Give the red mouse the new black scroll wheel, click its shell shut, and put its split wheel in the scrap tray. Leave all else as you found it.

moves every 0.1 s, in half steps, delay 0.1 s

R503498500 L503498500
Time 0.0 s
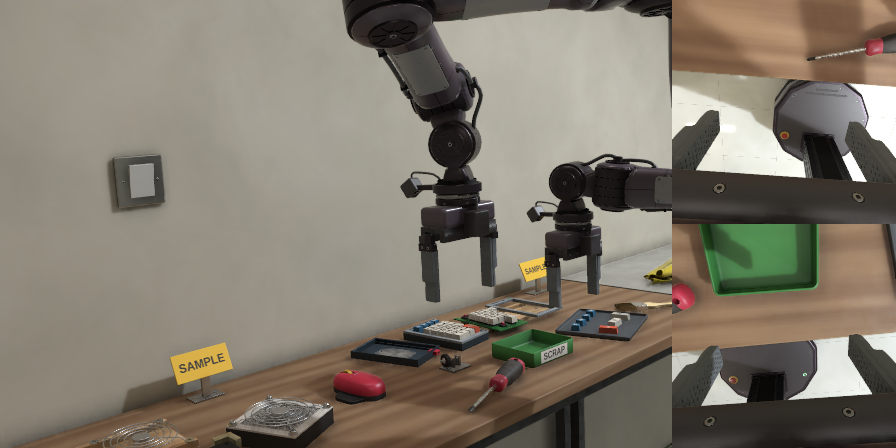C507 R604582569500600500579500561110e678533516 L541560505500600500579500562110e515462443

B503502502
B509508506
R500500500 B519516512
B528524518
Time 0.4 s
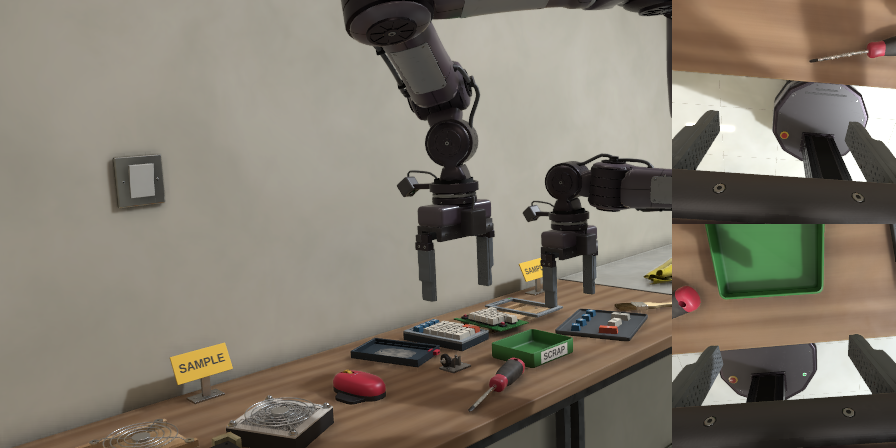C507 R601582569500600500578500562110e675533517 L539559505500600500578500563110e513462442

B535531523
B540537526
B544540529
B546541531
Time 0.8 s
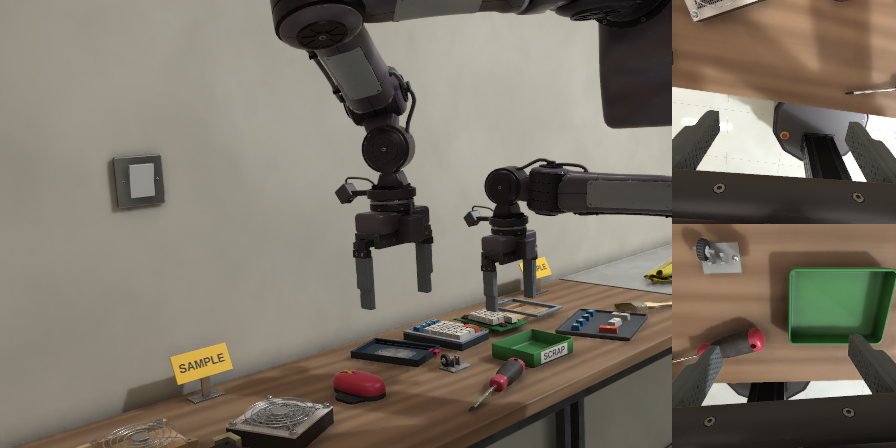C507 R570582570500600500573500568110e652533522 L513560501500600500573500568110e496462437

B546540530
B543539529
B539536526
B534530523
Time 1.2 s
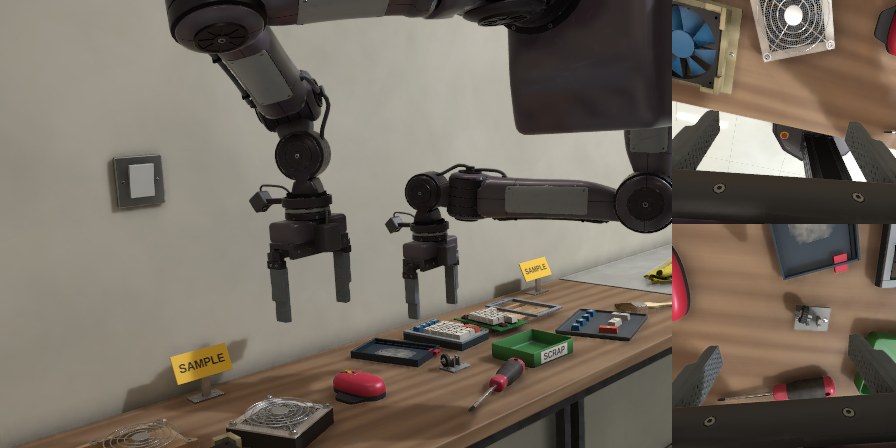C507 R535582566500600500567500574110e620533527 L484560493500600500567500575110e472462427

B528524518
L508496501 B519517513
B510509507
hold
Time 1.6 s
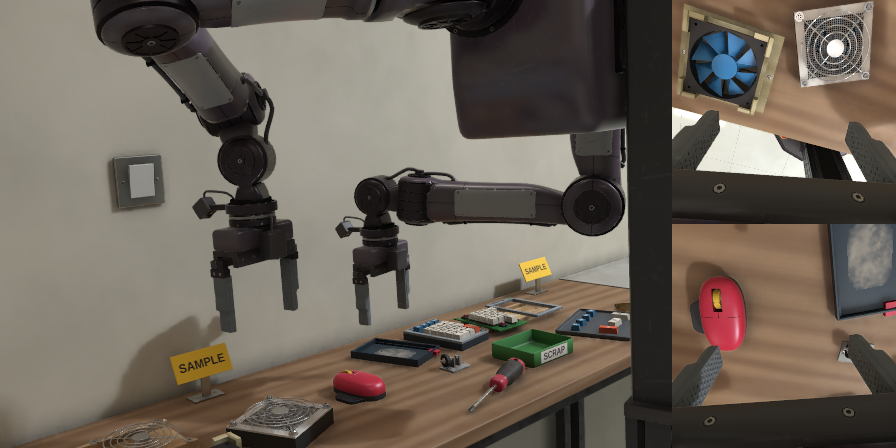C507 R515582563501600500563500578110e601533528 L468560487501600500563499578110e458462420

hold
hold
hold
hold
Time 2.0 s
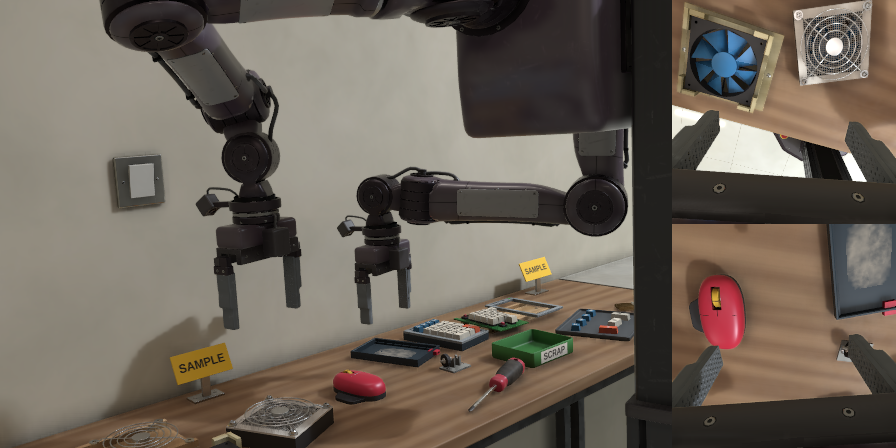C507 R517582563500600500563500578110e600533528 L470559487500600500563500578110e458462420

hold
hold
hold
hold
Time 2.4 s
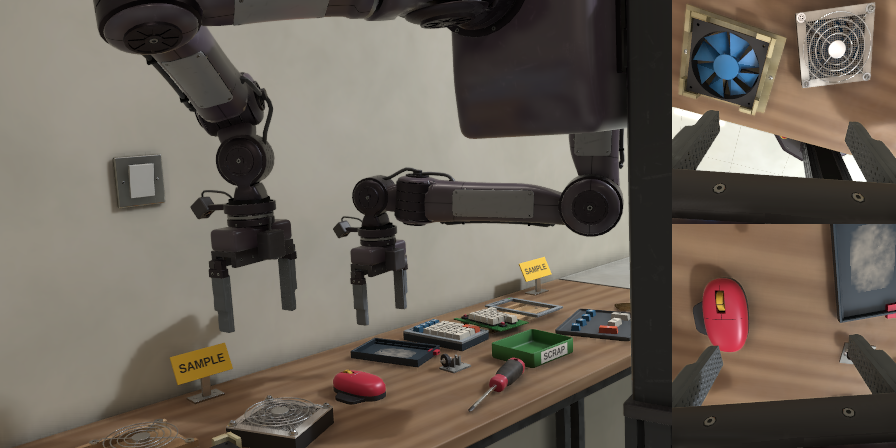C507 R515582563500600500563500578110e599533528 L469560487500600500563500578110e458462420

hold
R493500501506500501493 L506498513504496499493
R482504497514502501500 L509500529507490496500
R464514488519504505500 L517506548512484493500
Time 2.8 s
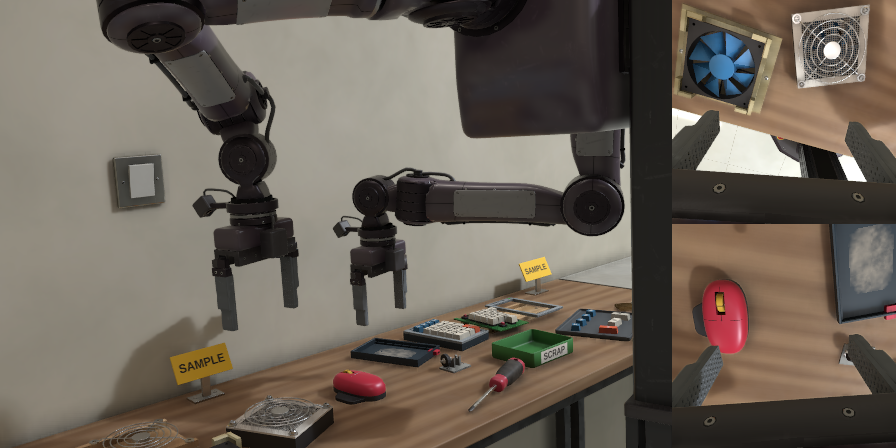C507 R515582563500600502563499578110e599533529 L469559488501600502562498579110e458462420

R450524477519504507500 L526512566515476487500
R449534457502506506493 L535520580519466479500
R457536442484510503500 L540530586521458472493
R471528446479508499493 L541536581517452468500e502540527
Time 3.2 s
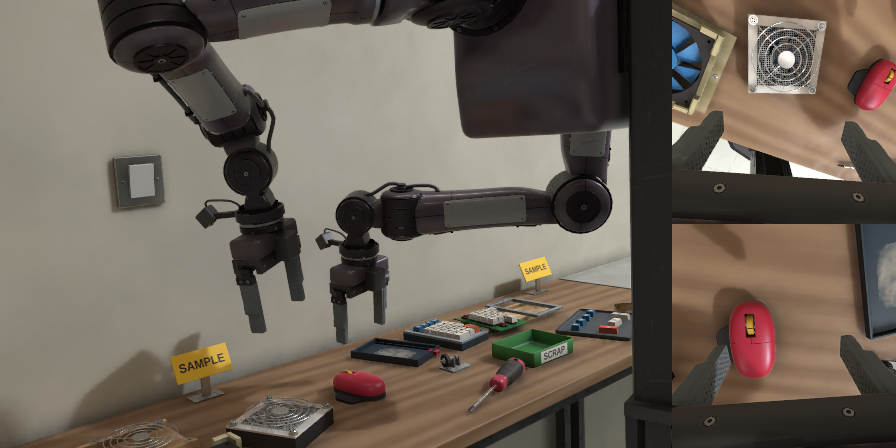C507 R504588556497599510567495574096e596532536 L475563504512598516541481589096e457467425

R487516462483506496500 L539540572515450464493e503538526
R498506481492502496493 L536540559510456465500e510552512
L532538549507460468493e527590498
R504498502500500500493 L529536541503462469500e544612490
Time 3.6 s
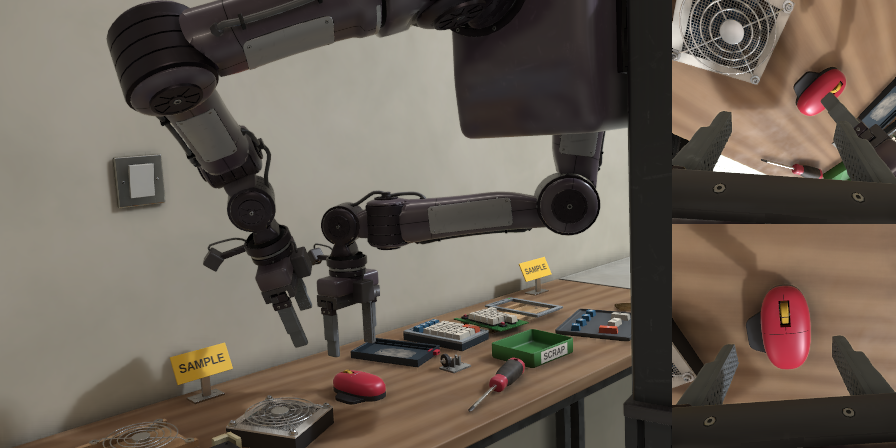C507 R500592549500600500569500572082e589532529 L483572519528591531502467594082e458476429

L525540534500462469493e558616491
R502500499500500500497 L526546531498460466500e572618500
L527552530495456463493e584614511
R503498500 L529554528492454462500e590600521
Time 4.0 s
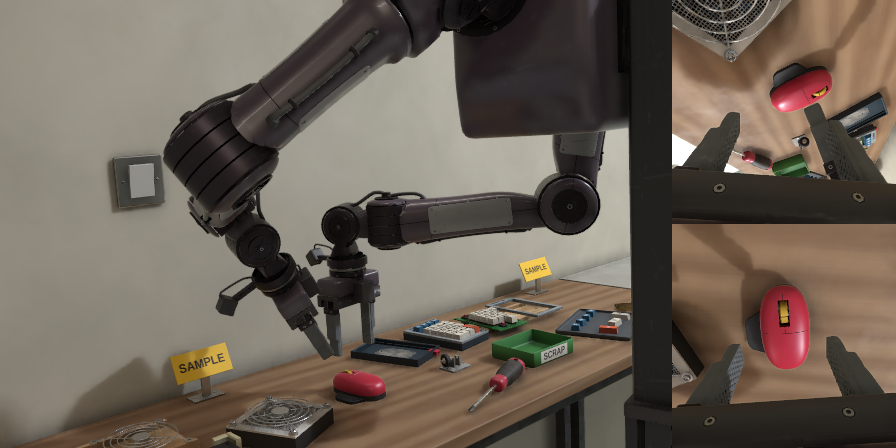C507 R500592549500600500569500572072e589532529 L488582527540582541465473590068e470502428

L528554524491456464493e588582528
L525548518490464466500e574560533
L521540513493472472493e557542531
L515526509495480481500e538526523
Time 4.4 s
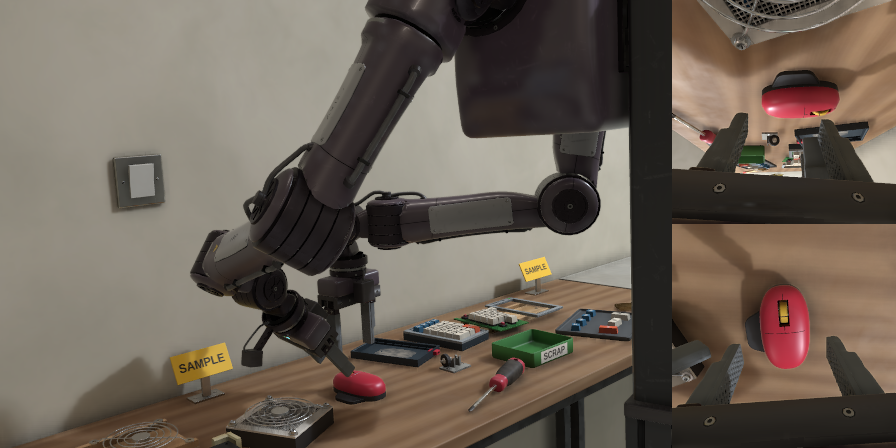C507 R501592549500600500569500572072e589532529 L493594532548573548435493575054e489520433

L511516504495486488493e524514516
L504508502
L503502500499498498493
hold
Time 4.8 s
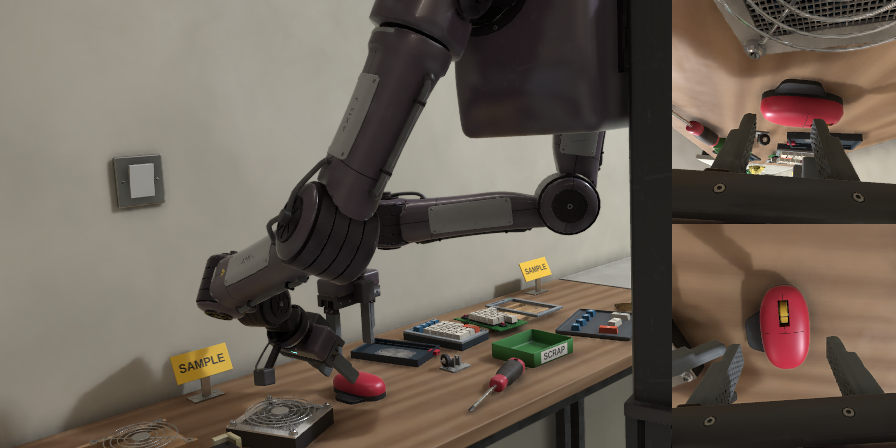C507 R500592549500600500569500572072e589532529 L495597532549571551428500570040e495524436

L501498502501500502493
hold
L502498499498500501493
hold
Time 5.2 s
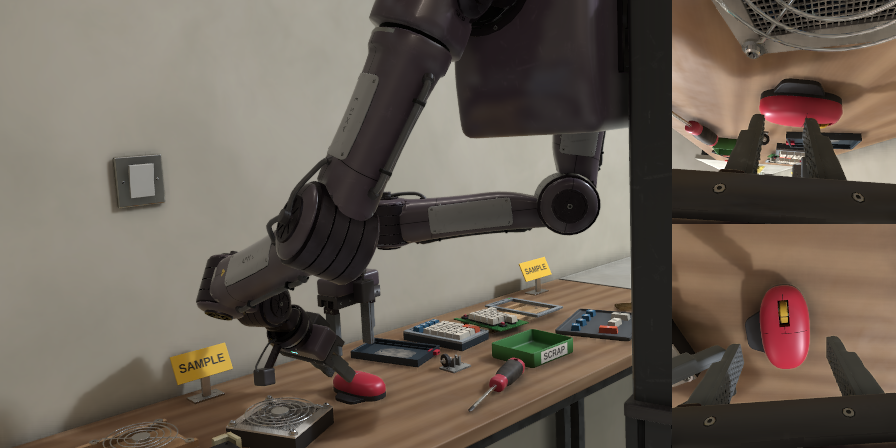C507 R500592549500600500569500572072e589532529 L495597533549571551428500569026e495524436

L503498500500500500493
hold
L503498500500500500493
R503498500
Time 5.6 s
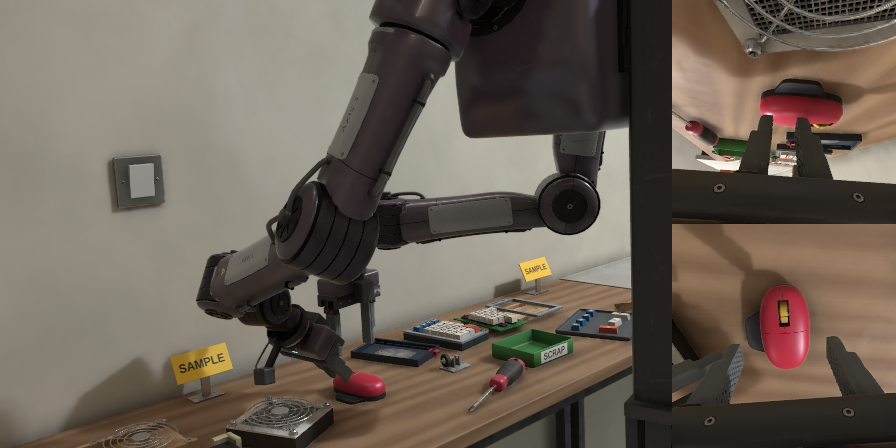C507 R500592549500600500569500572072e589532529 L495597533549571551428500569012e495524436

R504498502 L504496499500500500496
hold
L502498499501500502497
hold
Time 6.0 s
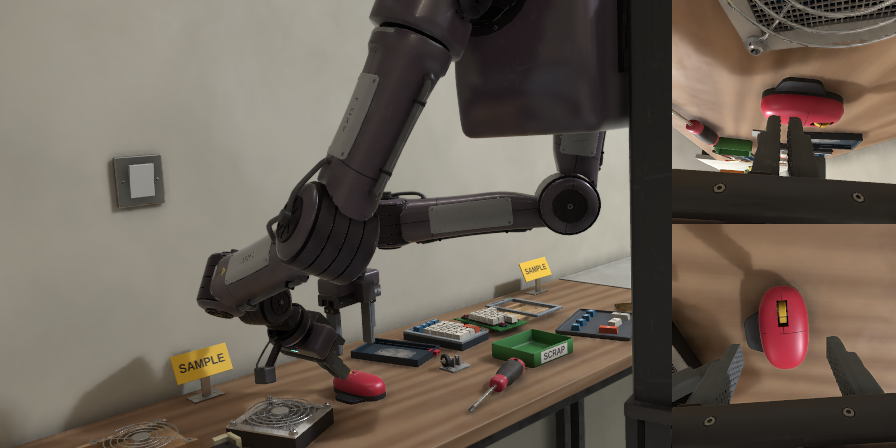C507 R501592549500600500569500572072e589532529 L495597533549571551428500569000e495524436

L503500500500500500500
R502502499 L504502502
R503506500 L507506505
R503514500 L509512508
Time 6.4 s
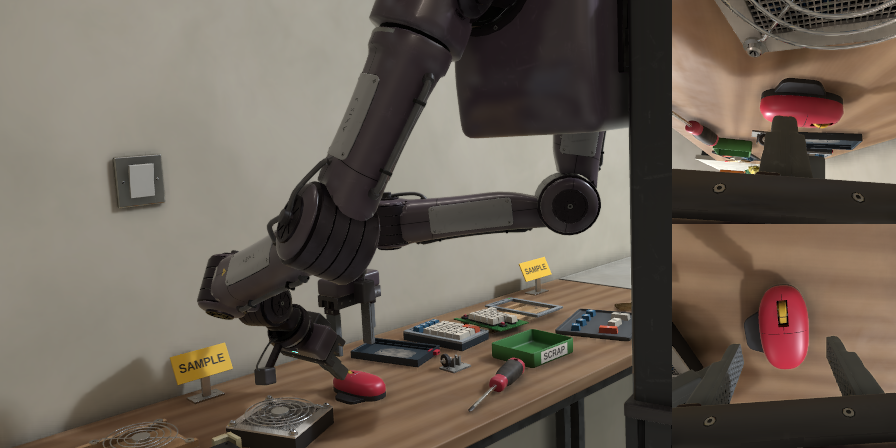C507 R501592549500600500569500572072e589532529 L495597533549571551428500569000e495524436

R503524500500502500500 L513522513
R503530500 L514528517500502500500e514508535
R501532502 L514530517e518508537
R501530502 L516530513
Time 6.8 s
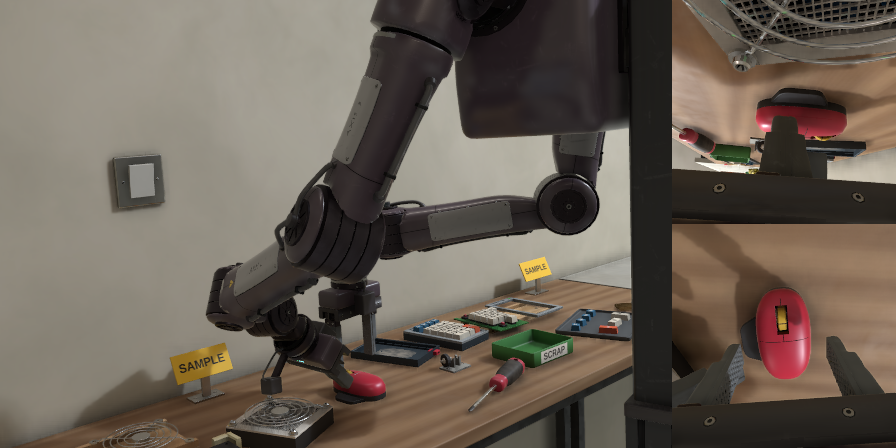C507 R501597549500600500570500571072e589532529 L497602535550571551428500570000e497525441

R503520500 L509524508
R503510500 L505520503
R502502499501502502500 L503516500
R502500499 L502514499
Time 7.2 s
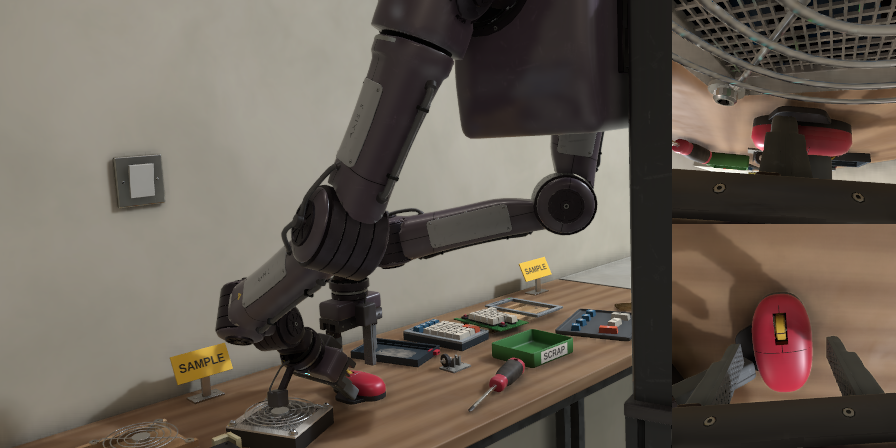C507 R501602550500600500570500571072e588532529 L499608538550570550429500570000e499525446

L502516499
L502518499
L503522497
L505522493
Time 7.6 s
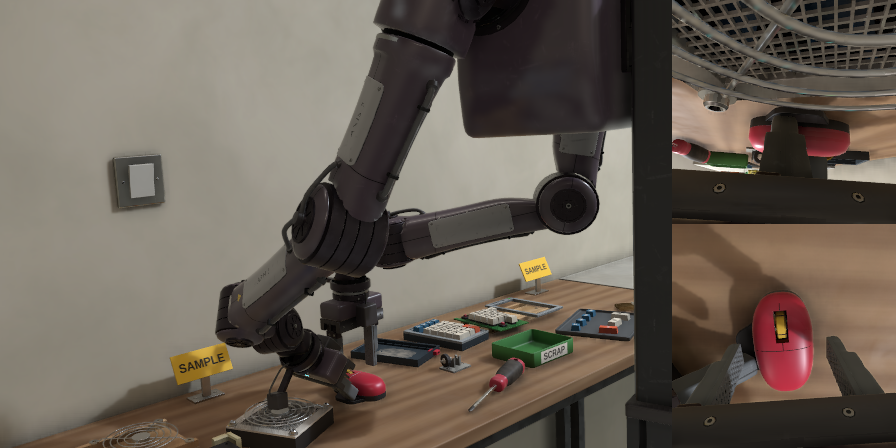C507 R501602549500600501571500571072e588531529 L499608539550569552429499570000e498525447

hold
hold
hold
hold
hold
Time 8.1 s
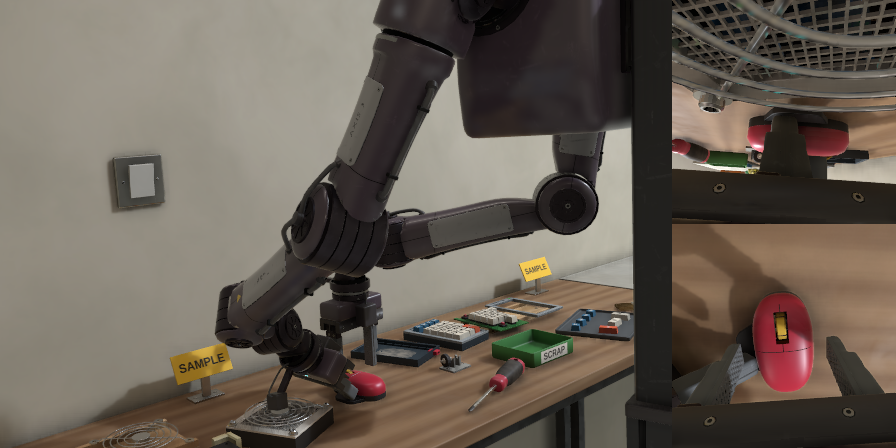C507 R501602549500600501571500571072e588531529 L499608539550569552429499570000e498525448

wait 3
R498504501
R498512501497498500500
R498520501
R500524500
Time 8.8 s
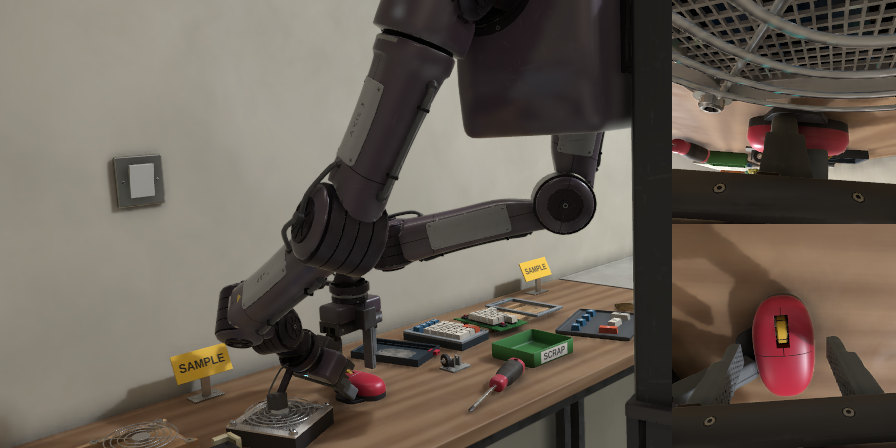C507 R500604549500600499570500571072e587531529 L499608539550569552429499570000e498525448

R501520502
R501512502
hold
hold
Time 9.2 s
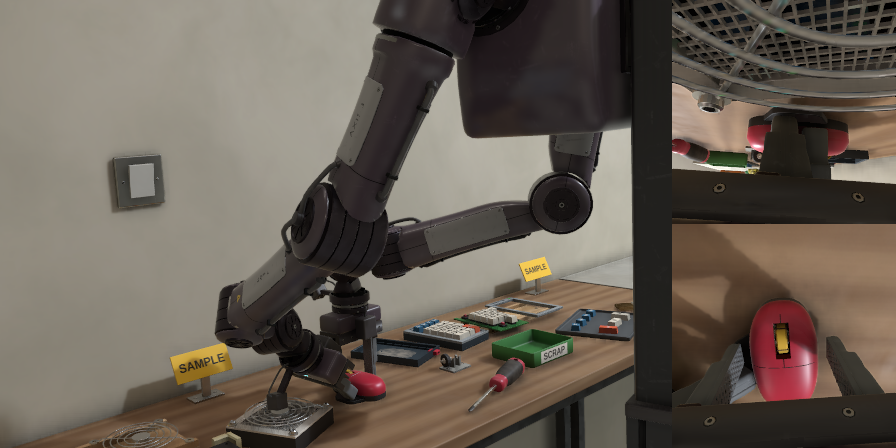C507 R500608549500600499570500571072e586531529 L499608539550569552429499570000e498525448

R501500502500500500493
hold
hold
R500500500500500500493
hold
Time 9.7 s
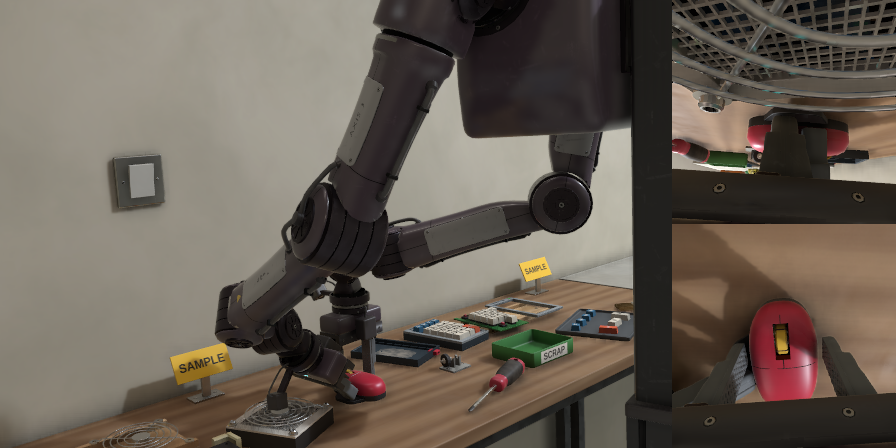C507 R500608550500600499570500571065e586531529 L499608539550569552429499570000e498525448

R500500500500500500493
hold
hold
hold
R501498502500500500493
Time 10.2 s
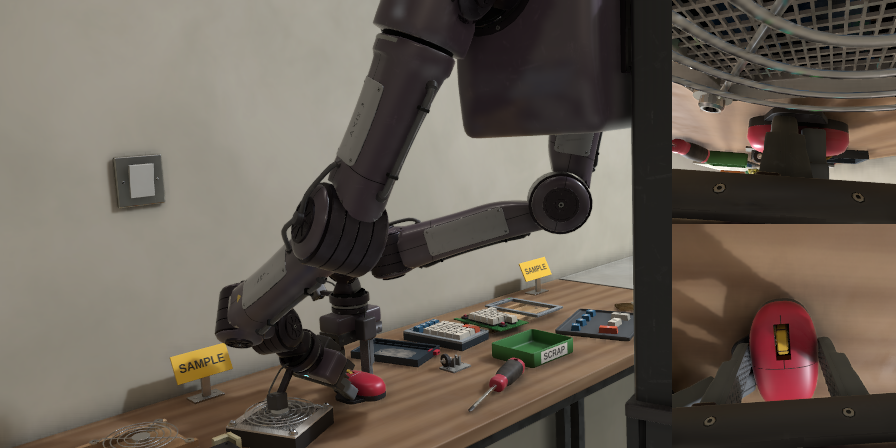C507 R500608549500600499570500572057e585531529 L499608539550569552429499570000e498525448

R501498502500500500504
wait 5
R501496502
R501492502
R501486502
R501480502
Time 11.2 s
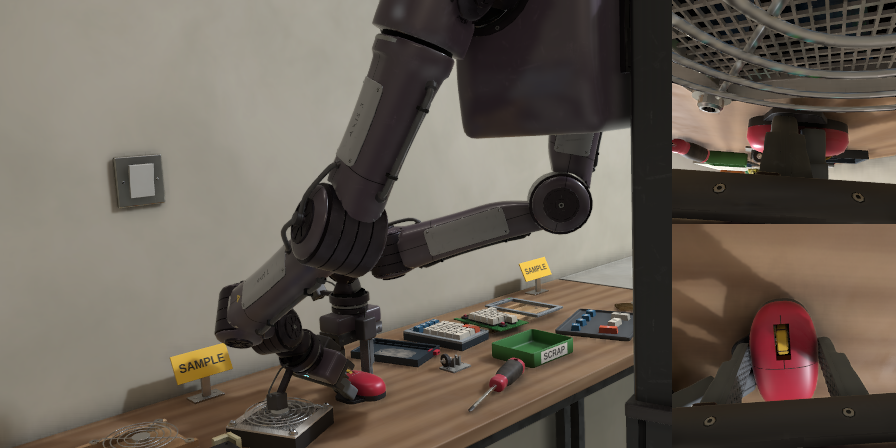C507 R500608549500600500570500572057e586531529 L499608539550569552429499570000e498525448

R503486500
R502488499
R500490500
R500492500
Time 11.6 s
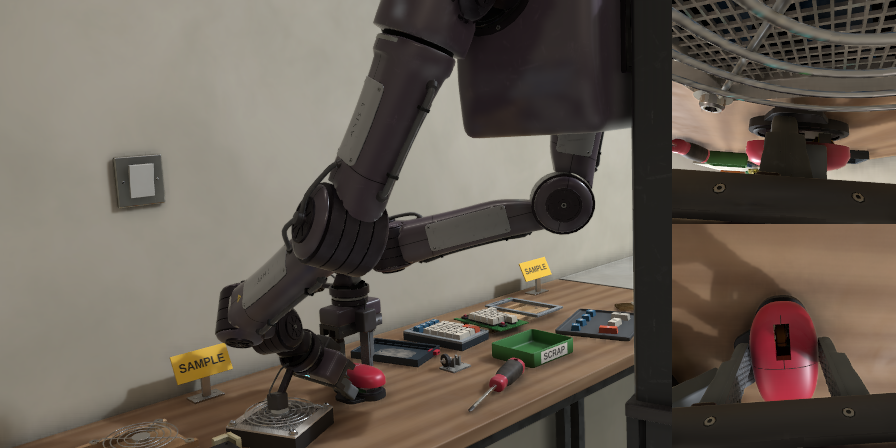C507 R500604550500600500570500572058e586531529 L499608539550569552429499570000e498525448

R502496499500500500504
R502498499
R501500502500500500504
R501500502
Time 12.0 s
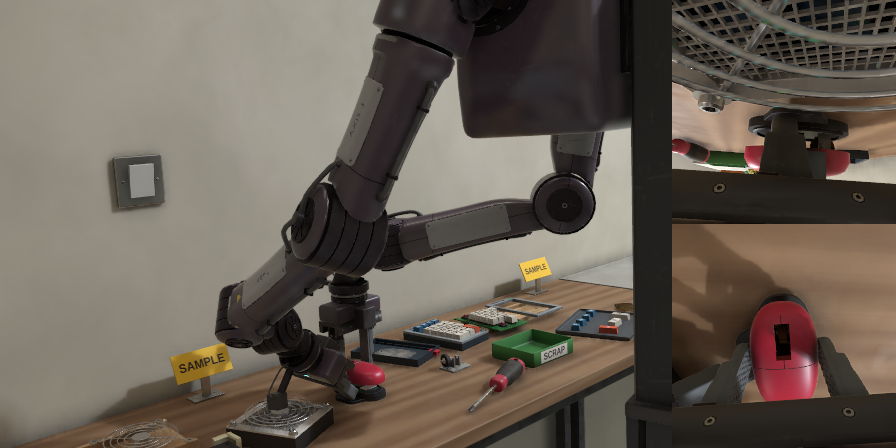C507 R500603549500600500570500572057e587531529 L499608539550569552429499570000e498525448

hold
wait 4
R500492500 L505518491
R503484500 L505514491
R512478508 L505504491
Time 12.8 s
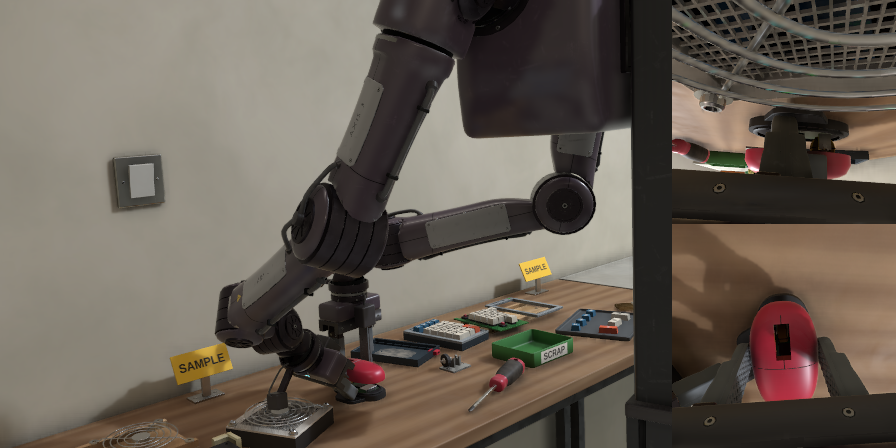C507 R500602550500600500570500572057e587531529 L499608539550569552429499570000e498525447

R522474518 L505494493497504505500
R540474532 L506480501499510511500
R558480545 L505468506501518520500
R574488555 L503464510501528530500
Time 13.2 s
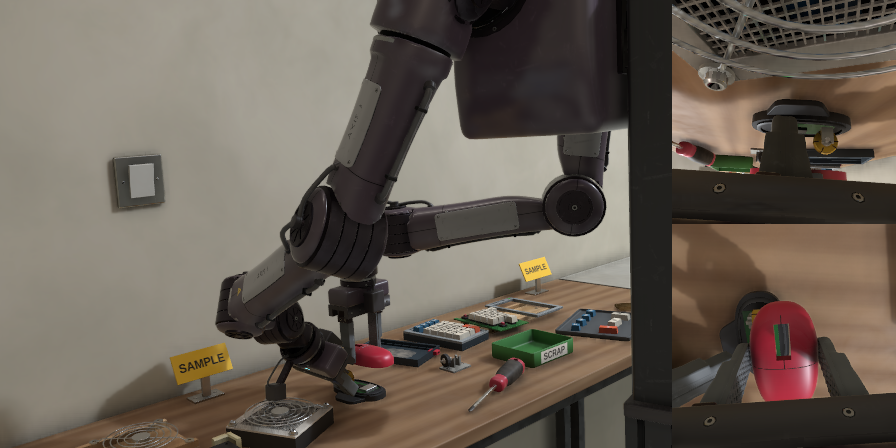C507 R506597555500600500570500572057e592532529 L499606538549573548433496574000e498526445

R581494563 L503464516504536536522
R582496567 L501470517503542539500
R580496566 L500476516502544540500
R574496558 L498480517501546538500
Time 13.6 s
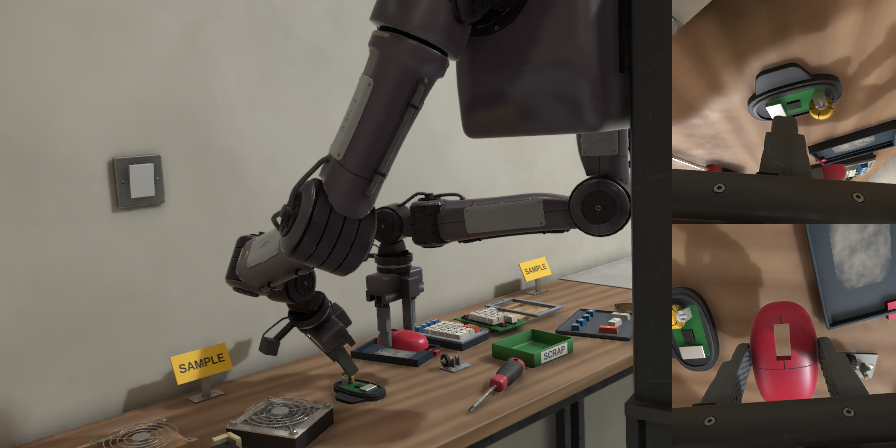C507 R524595569500600499570501572057e602533526 L499599542539584537460479589000e495524446

R564496549502502499500 L500486516499548537500
R545498535 L501490517498550535500
R529498523 L501492517496550532500
R513498510 L497494515493550529500
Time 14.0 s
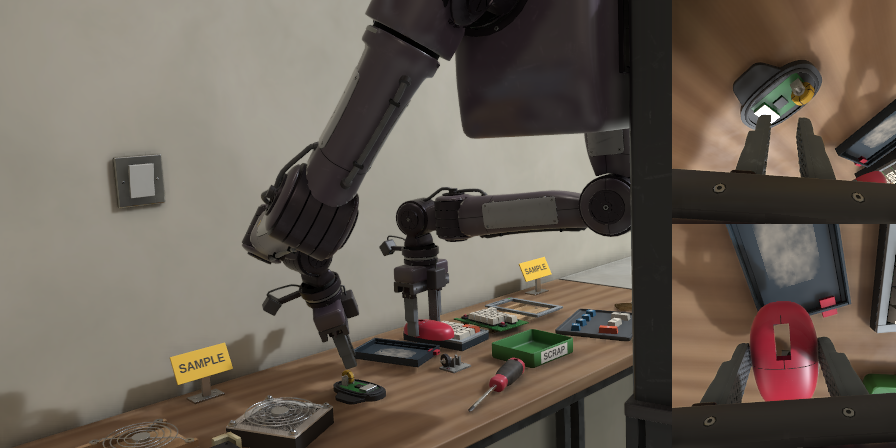C507 R536595579500600500570500571057e606532522 L499596546526594524502474597022e491520454

L497496515492552528500
R500500497 L500496516489554527500
L500496516488552526500
L499496514489548522500
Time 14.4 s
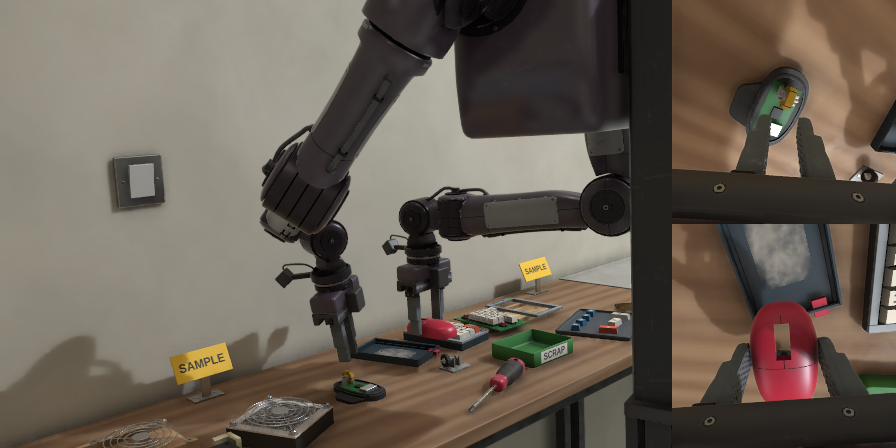C507 R537595580500600500570500571057e606532522 L498595550512599509545486588022e489514467

L499496511490540519500
L499496506492530512500
L500496503494520508500
hold
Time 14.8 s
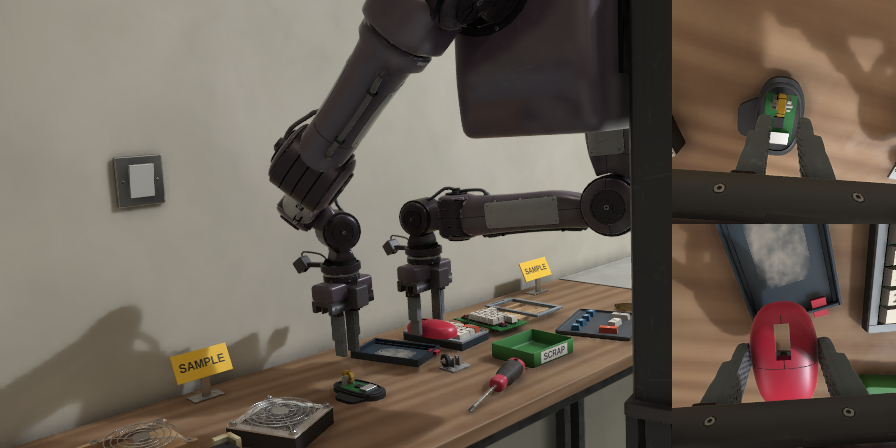C507 R537595580500600500570500571057e607532522 L498595553501600501569499573022e491509478

hold
hold
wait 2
R501498494 L499500496
hold
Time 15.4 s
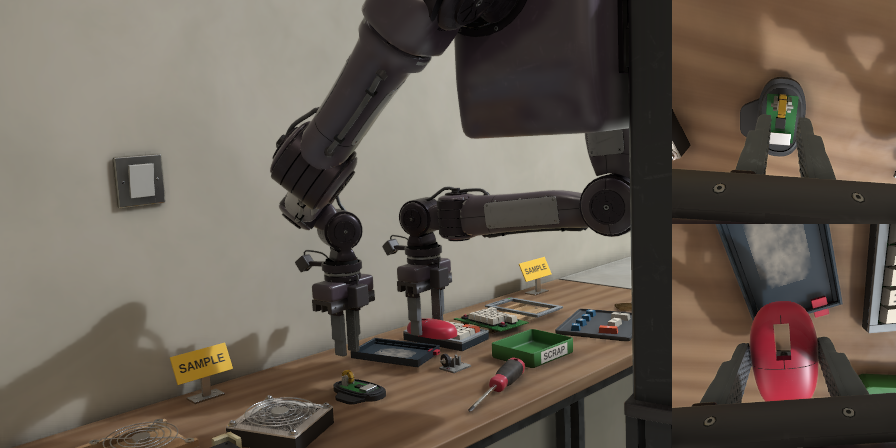C507 R537595580500600500570500571057e607532522 L498595553500600500570500572022e491508480

L502500496
hold
hold
L500504497
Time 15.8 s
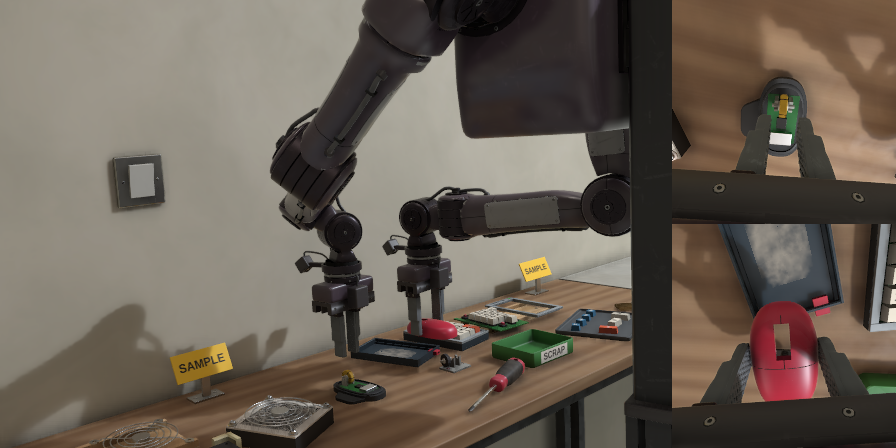C507 R537595580500600500570500571057e607532522 L498595552500600500570500572022e491508480

L500512497
L500520497501502502500
L500526497
L500526497
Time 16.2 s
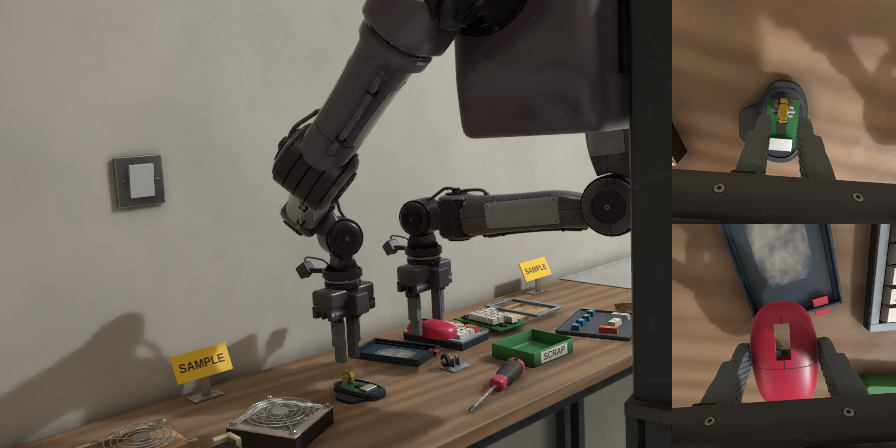C507 R537595580500600500570500571057e607532522 L498598552499600500570500571022e492508480

L500522497
L500514497502500499500
L500508497
hold
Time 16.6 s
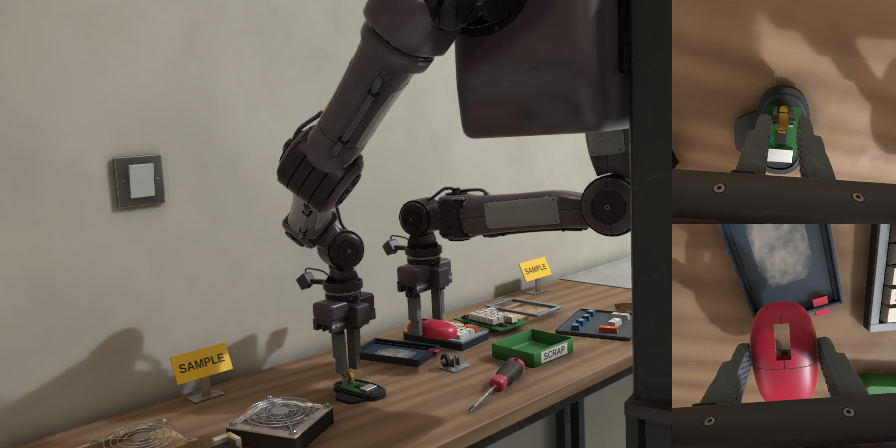C507 R537595580500600500570500571057e607532522 L498603552500600500570500571022e493509480

L502500496
L500498497500500500493
L500498497
hold
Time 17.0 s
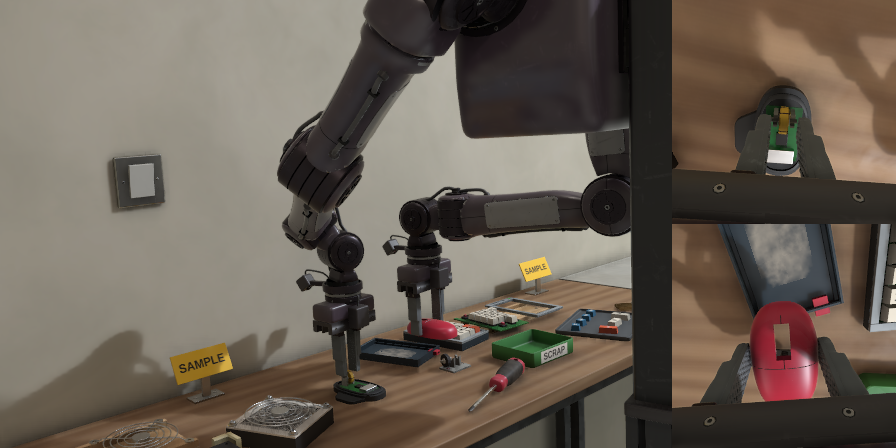C507 R537595580500600500570500571057e607532522 L498603552500600500570500571022e494509480

hold
L500498497500500500494
hold
L500498497500500500497
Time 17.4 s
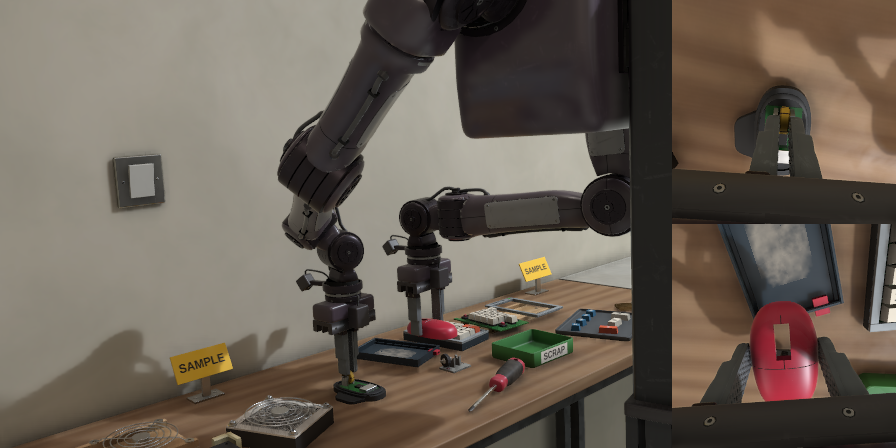C507 R537595580500600500570500571057e607532522 L498603552500600500570500571008e494509480

hold
hold
hold
L500492497500500500497e497492505
L502484496e493492504
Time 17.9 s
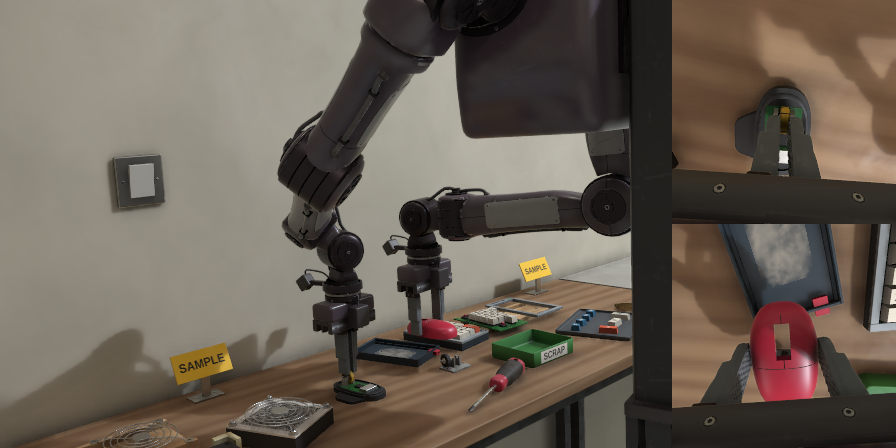C507 R537595580500600500570500571057e607532522 L498603552500600500570500571006e494509480

L506472492
L514462489
R500498497501500502500 L529460476500504500500
L551464461500508500500
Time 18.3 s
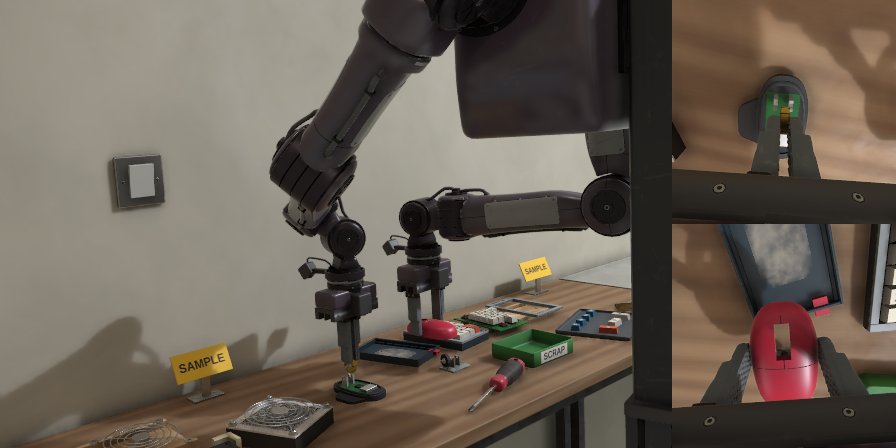C507 R537595580500600500570500571057e607532522 L500597551500600500571500571006e491509479

L569474445500512500500
L581484438500514500500e502524462
L583492437500516500500e492508475
L575498443500516500500e484492490
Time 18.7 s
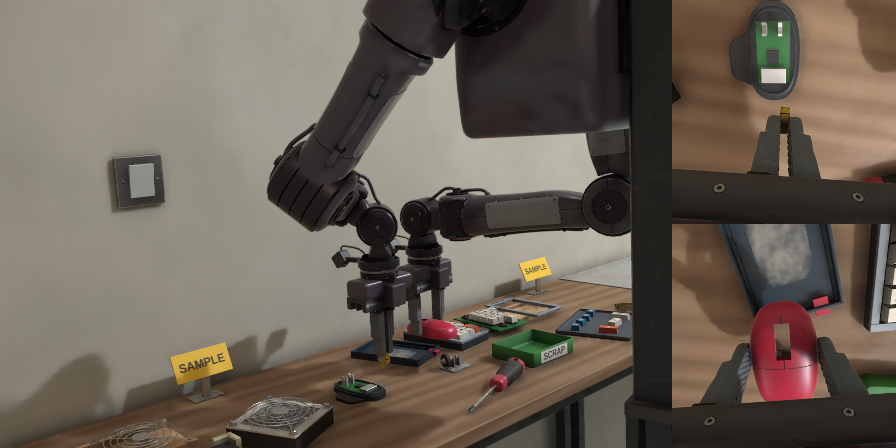C507 R537595580500600500570500571057e607532522 L516592539500600501577500564006e491514470

L555500457500510500500e483486501
L534500472499506498500e487486506
L516500484e492492506
hold
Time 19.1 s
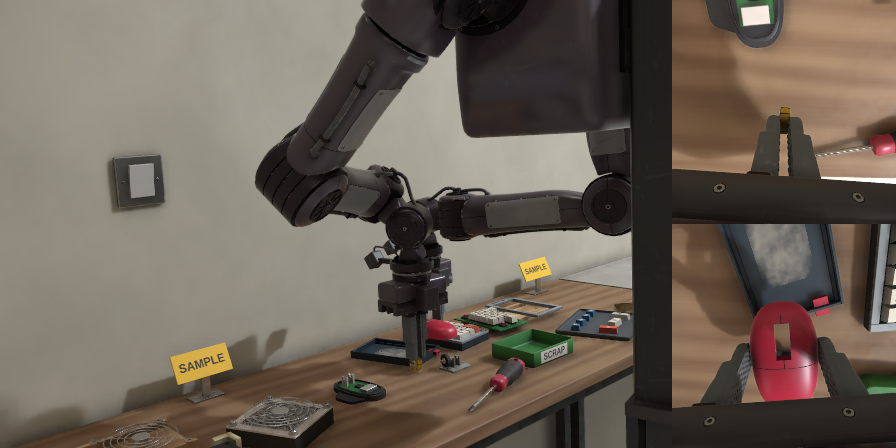C507 R537595580500600500570500571057e607532522 L526592531500600500582500558006e487512469

hold
hold
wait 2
B499495500
B497487500
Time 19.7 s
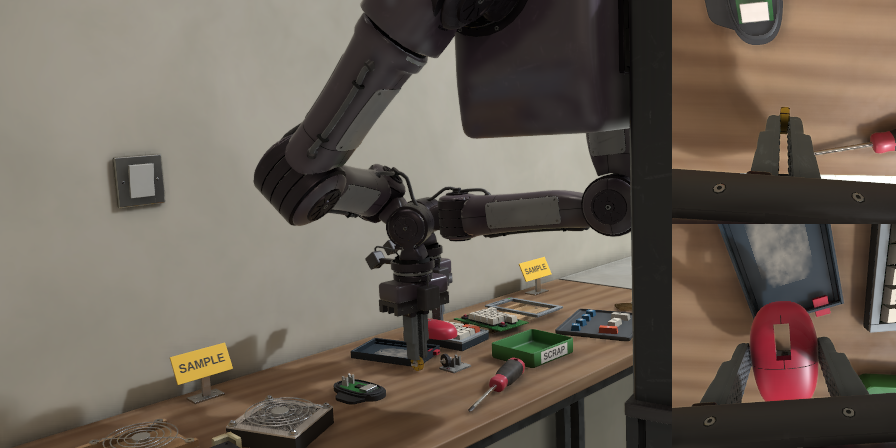C507 R537595580500600500570500571057e607532522 L526592531500600500582500558006e487511469

B495477500
B494468500
B493460500
B491454501
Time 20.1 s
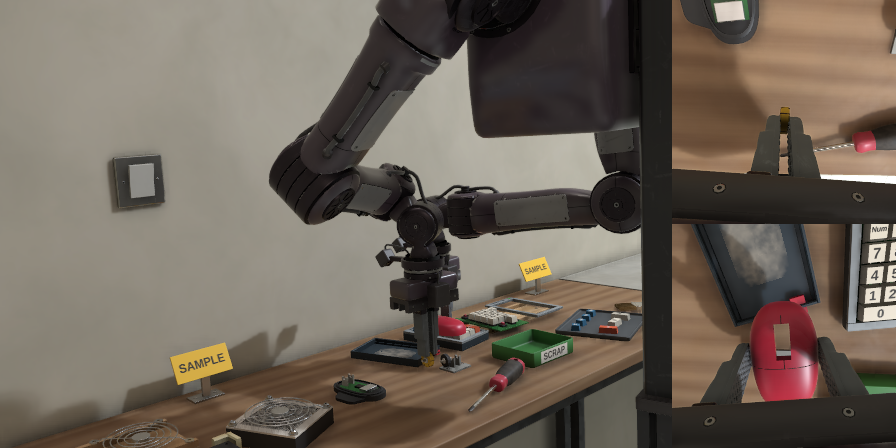C507 R543595585500600501570499571057e614532528 L533592536501600501582499558006e494511475

B489449501
B489445500
B489443500
B488442501
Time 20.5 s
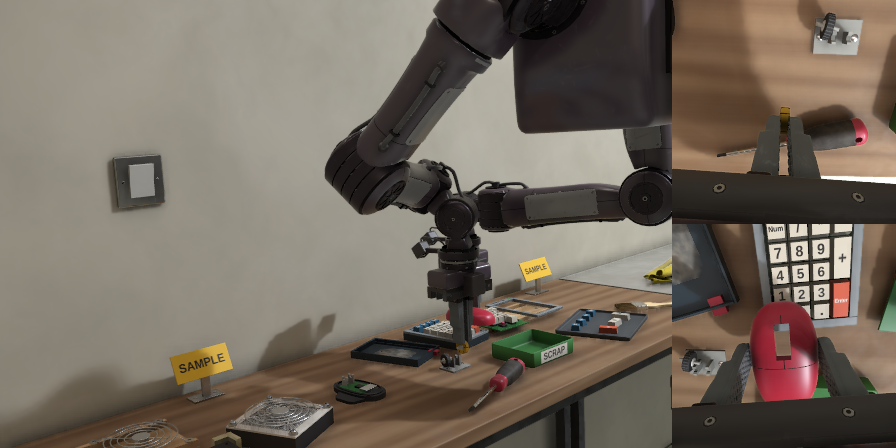C507 R561595600500600500570500571057e632532542 L551592551500600500582500558006e512511490

B488442501
B489444500
B490448500
B491454500
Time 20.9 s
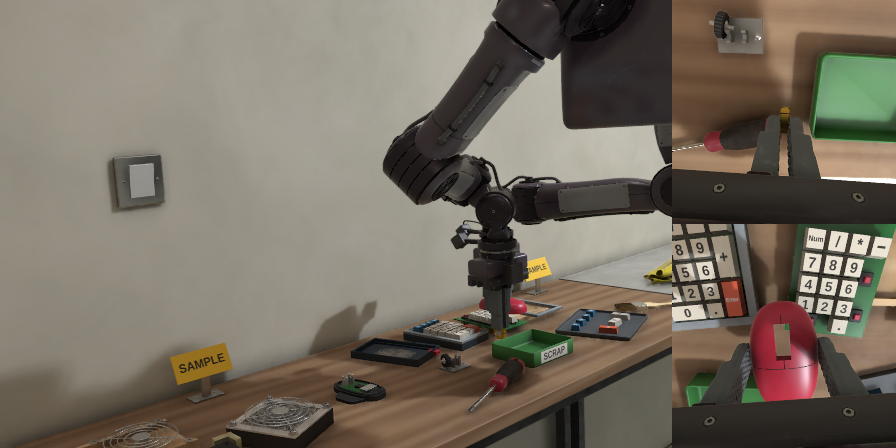C507 R581595617500600500570500571057e651532559 L571592568500600500581500558006e532511506

B492460500
B493467501
B495475501
B497485500
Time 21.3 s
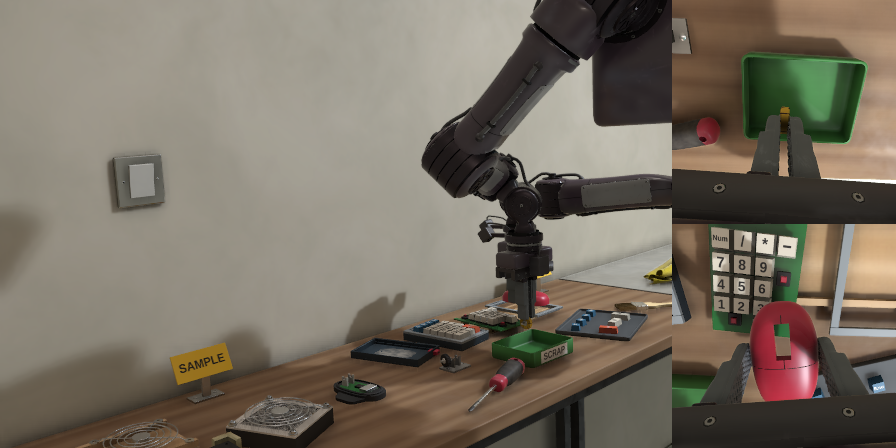C507 R596595629500600500570500571057e666532571 L585592580500600500581500558006e546511518

B499494500
hold
hold
hold
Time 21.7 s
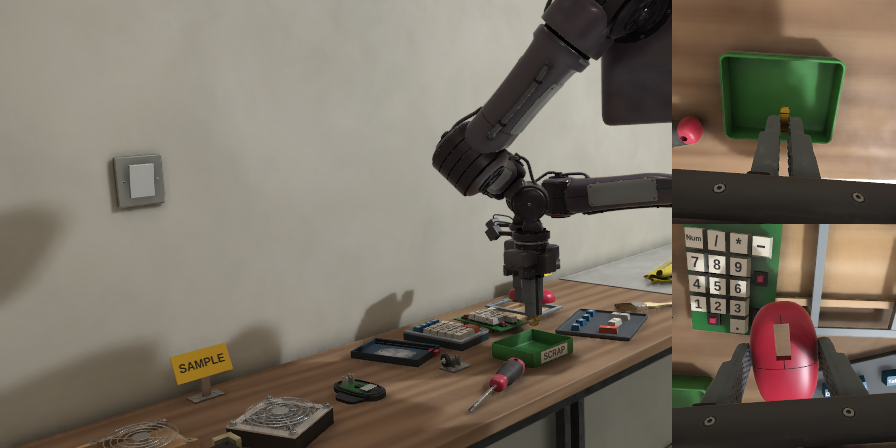C507 R599595631500600500570500571057e669532574 L588592583500600500581500558006e549511520

hold
hold
hold
hold
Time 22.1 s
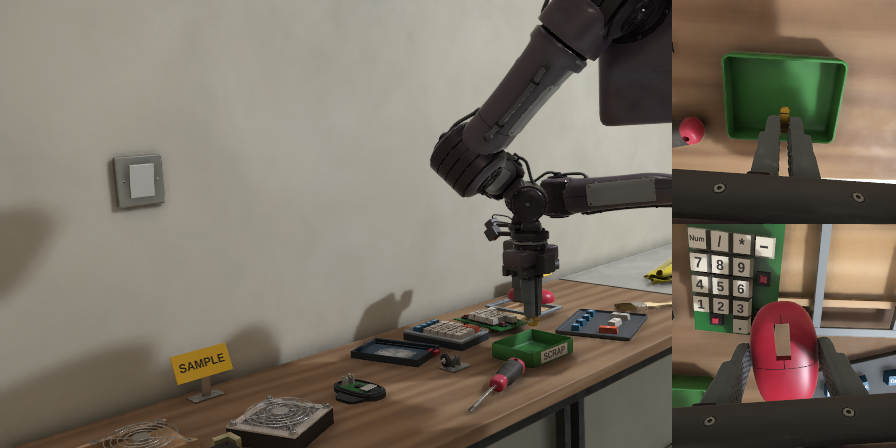C507 R598595631500600500570500571057e669532574 L588592583500600500581500558006e549511521

hold
L500508497
L500520497
L500534497
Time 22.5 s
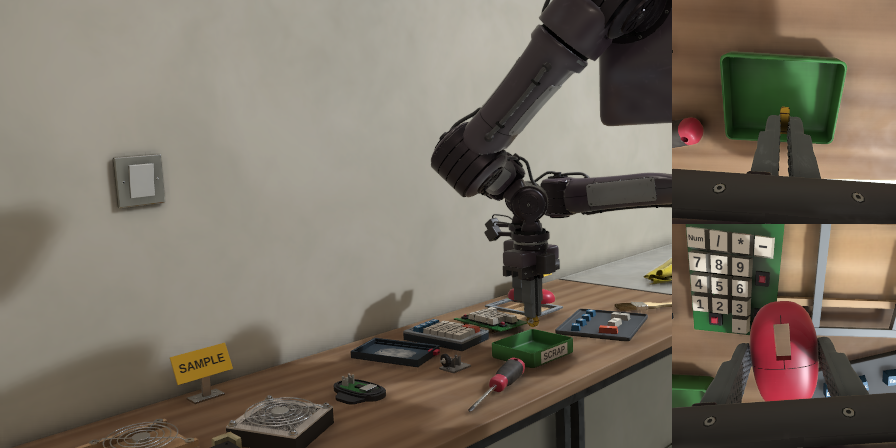C507 R598595631500600500570500571057e669532574 L588593583500600500581500558006e549512521

L500544497
L502544499
L502538499
L500524497
